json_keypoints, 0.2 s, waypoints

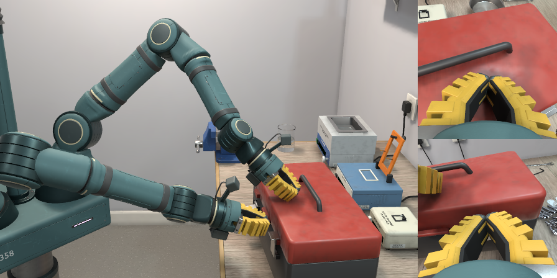R 656 277 175, 59 74 -32, 78 -63 0, 0. L 642 410 200, 71 28 -64, 37 -93 0, 0. Camera 1254 -494 764, -66 66 -37, 71 70 -1
{"right": {"points": [584.9, 188.9, 213.4, 648.5, 283.6, 174.9, 664.0, 271.0, 174.9]}, "left": {"points": [557.1, 375.7, 277.6, 646.2, 400.5, 200.5, 638.8, 419.0, 200.5]}}

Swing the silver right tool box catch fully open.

{"right": {"points": [591.7, 195.9, 187.8, 658.5, 294.8, 171.0, 674.0, 282.2, 170.9]}, "left": {"points": [557.1, 375.7, 268.6, 646.2, 400.4, 191.5, 638.8, 419.0, 191.5]}}
